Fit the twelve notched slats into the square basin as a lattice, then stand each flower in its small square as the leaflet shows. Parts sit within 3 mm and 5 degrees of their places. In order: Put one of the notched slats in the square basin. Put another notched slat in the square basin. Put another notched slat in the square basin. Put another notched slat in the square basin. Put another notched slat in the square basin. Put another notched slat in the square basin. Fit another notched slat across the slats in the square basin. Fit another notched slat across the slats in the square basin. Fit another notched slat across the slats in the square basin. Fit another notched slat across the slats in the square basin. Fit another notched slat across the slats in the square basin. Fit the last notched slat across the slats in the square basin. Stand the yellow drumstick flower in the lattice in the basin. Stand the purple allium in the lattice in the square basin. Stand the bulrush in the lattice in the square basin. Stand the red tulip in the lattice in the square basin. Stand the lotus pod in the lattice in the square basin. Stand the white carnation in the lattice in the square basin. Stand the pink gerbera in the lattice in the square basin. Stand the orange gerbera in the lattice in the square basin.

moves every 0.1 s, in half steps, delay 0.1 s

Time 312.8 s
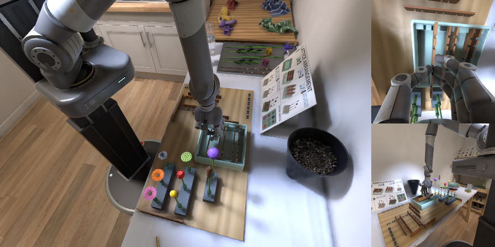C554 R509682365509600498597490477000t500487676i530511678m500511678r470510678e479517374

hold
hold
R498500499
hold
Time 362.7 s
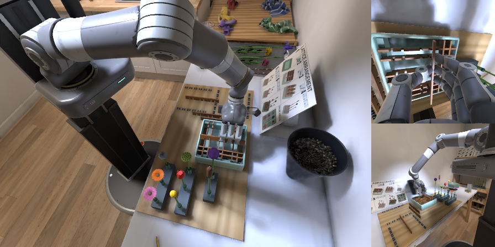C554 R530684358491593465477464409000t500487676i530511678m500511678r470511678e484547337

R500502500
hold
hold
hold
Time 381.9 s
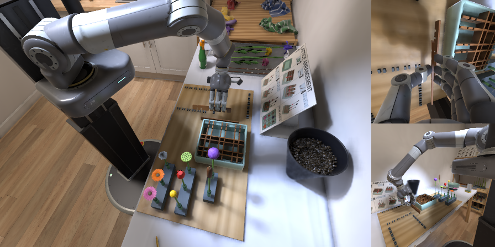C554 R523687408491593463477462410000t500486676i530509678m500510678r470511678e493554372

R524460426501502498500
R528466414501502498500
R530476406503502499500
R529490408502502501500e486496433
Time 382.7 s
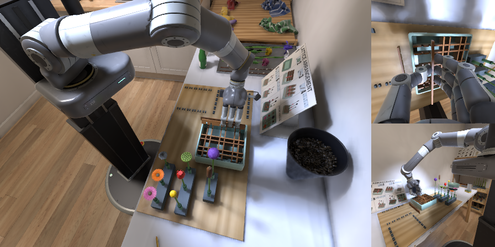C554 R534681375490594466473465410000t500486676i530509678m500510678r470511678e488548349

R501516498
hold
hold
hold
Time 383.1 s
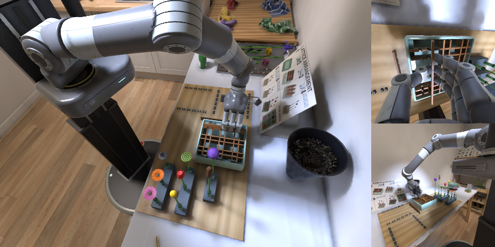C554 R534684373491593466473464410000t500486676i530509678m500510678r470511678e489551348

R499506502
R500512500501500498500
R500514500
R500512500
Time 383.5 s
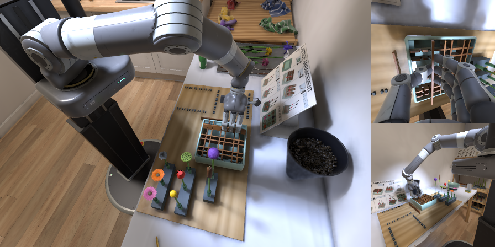C554 R534686373491594466473465410000t500486676i530509678m500510678r470511678e489552349

R501510503
R500508504
R501508503
R500506500
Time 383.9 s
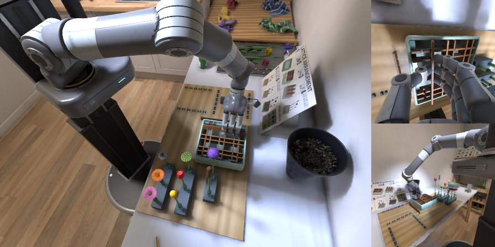C554 R534688374491594466473465410000t500486676i530509678m500510678r470511678e489554349

R500504500
R500504500
hold
hold
R500502500
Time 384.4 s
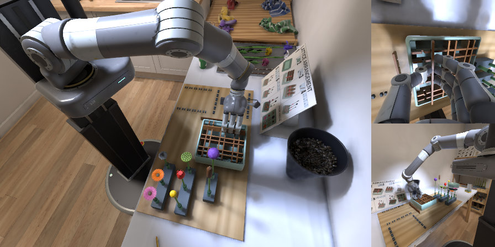C554 R534689374491594466473465410000t500486676i530509678m500510678r470511678e490555350

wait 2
Rt500505498i500498499m500497499r500497499
Rt500501500i500499500m500499500r500499500
Rt500498500i500502500m500502500r500502500
Rt500497500i500503500m500503500r500503500
Rt500496500i500504500m500504500r500505500
Ri500504500m500504500
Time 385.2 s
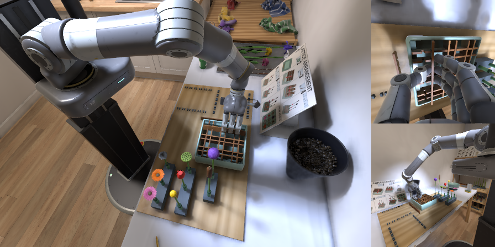C554 R534689374491594466473465410004t500484676i530511678m500512679r470512678e490555350

Rt500498500r500504500
Ri500504500m500503500r500502500
hold
Ri500502500
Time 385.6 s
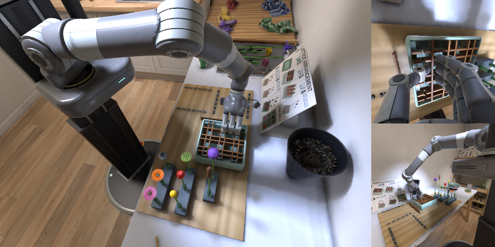C554 R534690374491594466473465410010t500482676i530515678m500515679r470517678e490555350

R498498499
R497494493
R498488492
R497480493
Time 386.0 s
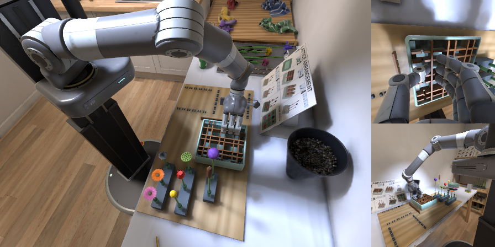C554 R534689374491594466473465410011t500482676i530517678m500517679r470517678e490554349

R497468501
R500456512497500501500
R500466539493498503500
R500490577487496506500e519516574
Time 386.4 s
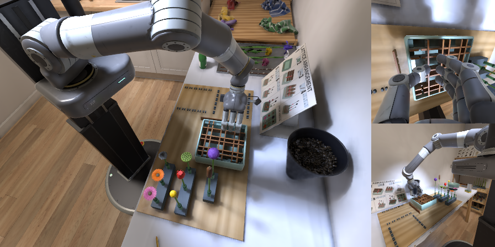C554 R534682374491593465473464410012t500482676i530517678m500517679r470517678e488549349

R499510602484496507500
R498516608483496506500
R497528582485498505500
R496552542491498504500
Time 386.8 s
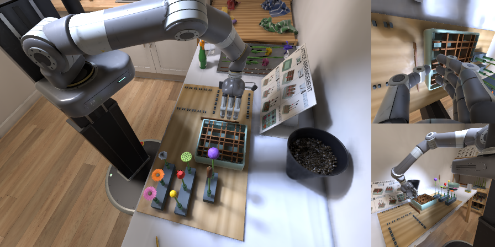C554 R534682394488589456477454414012t500482676i530517678m500517679r470517678e493555369

R497560512
R497544498498500499500
R499524495
R499510497
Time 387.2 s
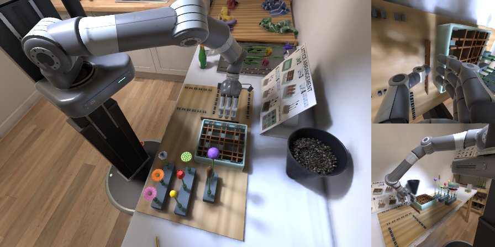C554 R533693399487586451479449416012t500482676i530517678m500517679r470517678e494566379

hold
R500500500
hold
hold
R498512499
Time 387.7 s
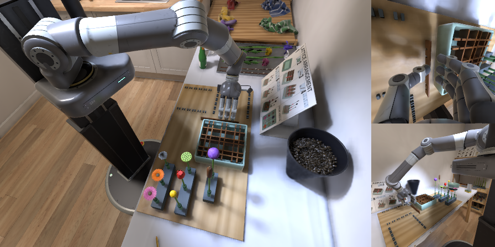C554 R533694399487586451479450416012t500482676i530517678m500517679r470517678e494567379

R497522498501500498500
R497524498
R498520499
R497516501
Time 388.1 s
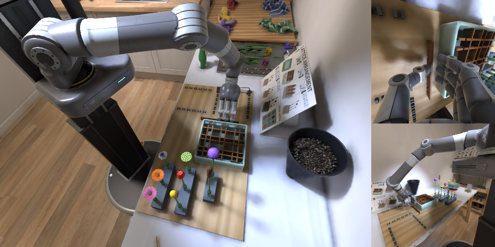C554 R533699398488587451478450416012t500482676i530517678m500517679r470517678e494570379

R499512502
R502508504
R501504505
R500500507
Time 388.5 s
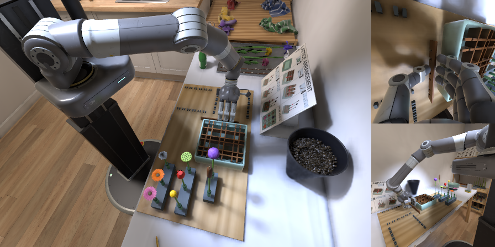C554 R533701399488587452478450416012t500482676i530517678m500517679r470517678e493572380

R500502507
R501506505
R502508501
hold
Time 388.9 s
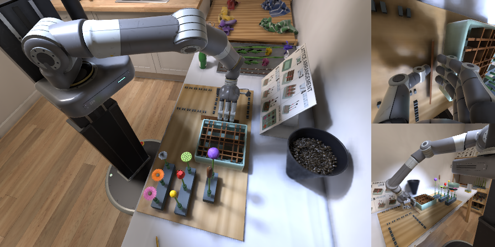C554 R533702400488587452478450416012t500482676i530517678m500517679r470517678e493573381

hold
Rt500504500i500495499m500494499r500496500
Rt500505500i500494499r500495500
Ri500494500m500494500
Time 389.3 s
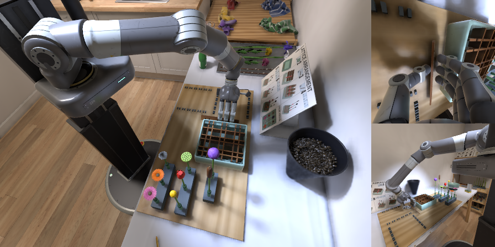C554 R533702400488587452478450416010t500482676i530516678m500516679r470517678e493574381

Rt500505500i500496500m500495500r500495500
R500498500t500500499i500501500m500501500r500495500
R500486500t500500499i500501500m500500499r500495500
R498474499t500504498i500498499m500497499r500499499
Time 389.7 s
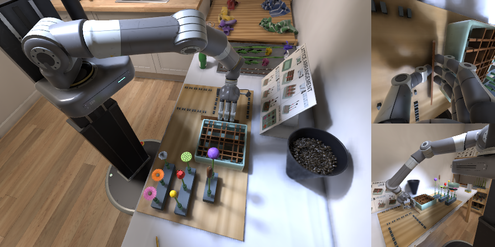C554 R533702400488587452478450416002t500486676i530511678m500511679r470512678e493574381

R498460499t500508498i500495499m500495499r500500499
R500452500t500511496i500492497m500493498r500499498
R500458500i500494498r500497498
R500470500r500495498e499482486
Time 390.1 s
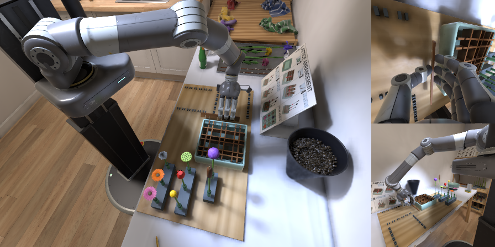C554 R533694400488587452478450416001t500487676i530511678m500511678r470512678e493566380

R500484500e499492490
R500494500
hold
hold
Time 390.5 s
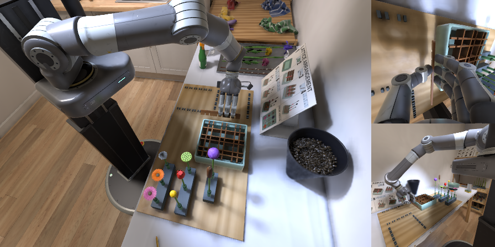C554 R533690400488587452478450416000t500487676i530510678m500511678r470511678e493564378

hold
R501488491502500501500
R501476482503500499500
R505462468504500498500
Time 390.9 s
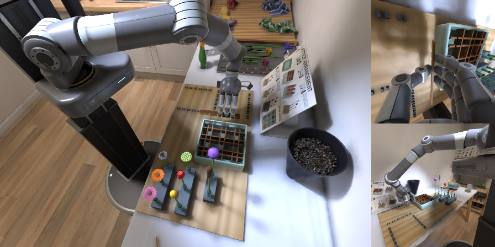C554 R533689400488587452478450416000t500487676i530510678m500511678r470511678e493563377

R505452456505500499500
R508454437508502498500
R509468424510502499500
R509498431508502498500
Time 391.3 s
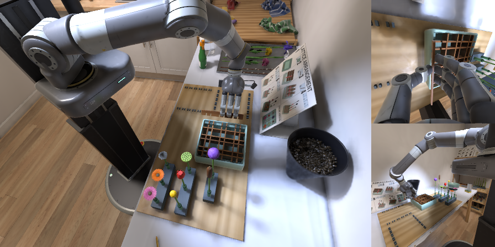C554 R534680390490589456477455414000t500487676i530510678m500511678r470511678e492552366

R505526452505502499500
R502532478
R501526494
R500514500
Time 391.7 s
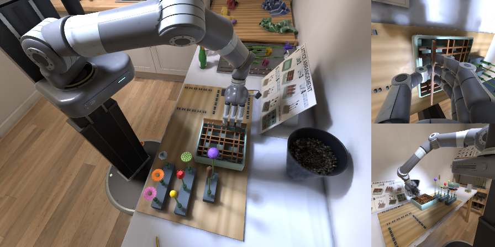C554 R536683379490591460476459412000t500487676i530510678m500511678r470511678e491552357

R500504500
hold
hold
R500506500
R500510500
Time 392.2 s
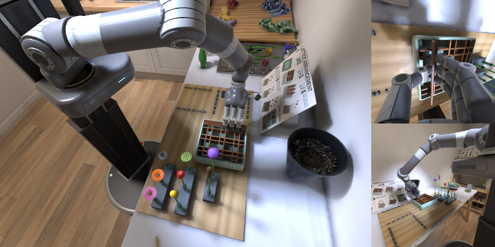C554 R536685379490591460476459412000t500487676i530510678m500511678r470511678e491554357

R500512500m500493497
R500510500
R501510503
R501508505501500498500
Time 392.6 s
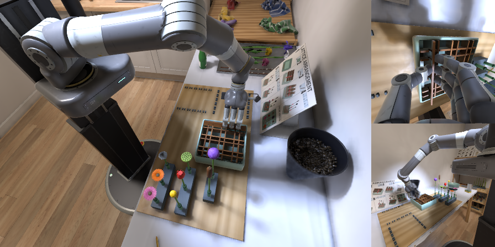C554 R536687379490591460476459412000t500487676i530510678m500510678r470511678e492556358

R500506504
R500506500
R500506500
R500504500
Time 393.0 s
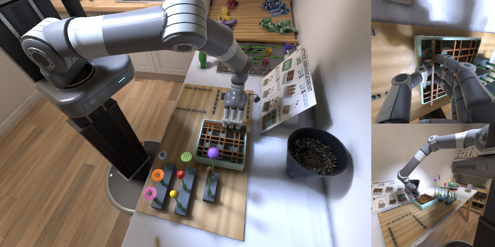C554 R536689380490591460475459412000t500487676i530510678m500510678r470511678e492557358

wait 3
Rt500504498i500498499m500496498r500498499
Rt500501500i500499500m500499500r500500501
Rt500498500i500502500m500502500r500502500
Rt500497500i500503500m500503500r500503500
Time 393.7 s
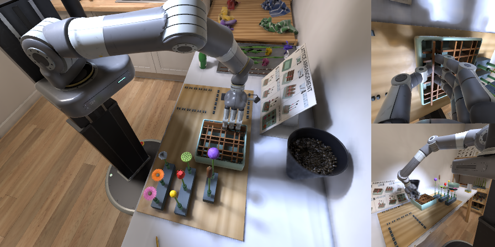C554 R536690380490591460476459412001t500486676i530511678m500511678r470512678e492557358

R500502500t500496500i500504500m500504500r500504500
Rt500496500r500503500
Rt500495501m500502500
Rt500494501
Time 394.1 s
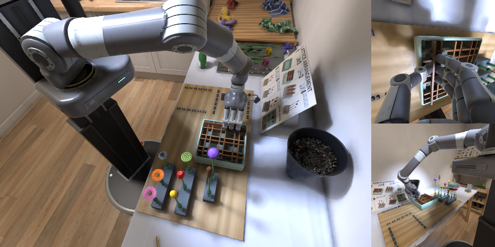C554 R536690380490591460476459412005t500486675i530514678m500515678r470515678e492557358

hold
Rt500493502
R500500500t500493502
R498496496t500492502
R497488493t500492502
